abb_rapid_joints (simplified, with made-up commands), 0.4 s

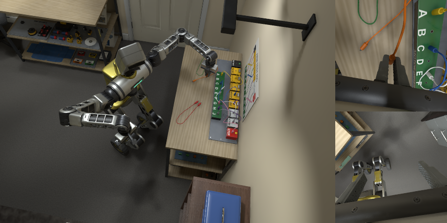R joints -7 126 31 108 -49 96 -148, 339 -318 335, 0 0 -100, 0 -100 0, 110. L joints 109 93 -106 104 -93 94 111, 338 496 121, 0 5 -100, 98 18 0, 11. Torso joints 326. Base. Camera 836 -627 1634, -30 39 -87, 77 64 3
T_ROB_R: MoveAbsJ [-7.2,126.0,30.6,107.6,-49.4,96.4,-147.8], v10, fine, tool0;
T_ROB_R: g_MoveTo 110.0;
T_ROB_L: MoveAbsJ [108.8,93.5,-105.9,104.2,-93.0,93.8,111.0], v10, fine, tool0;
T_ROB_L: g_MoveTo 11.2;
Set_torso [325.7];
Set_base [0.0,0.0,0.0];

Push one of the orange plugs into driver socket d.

T_ROB_L: MoveAbsJ [105.6,80.4,-106.5,104.8,-110.0,96.4,109.9], v150, fine, tool0;
T_ROB_L: g_MoveTo 0.0;
